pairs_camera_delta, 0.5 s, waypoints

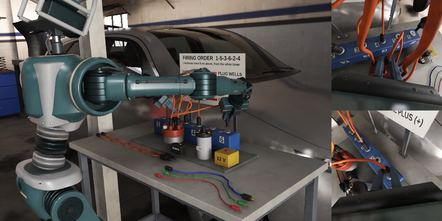R 268 27 1405, -11 55 82, 98 -9 20, 19. L 52 10 1486, 70 65 29, 21 21 -96, 16. Base. Camera 1330, -5 -98 -22

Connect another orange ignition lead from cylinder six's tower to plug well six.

R: position x=+2 y=+4 z=+6 rotation rx=+0.0 ry=+0.2 rz=+0.0 grip=-19 | L: position x=+9 y=+1 z=+2 rotation rx=+0.1 ry=+0.1 rz=-0.4 grip=-16 | base forward=+0 left=+0 turn_left=+0.0
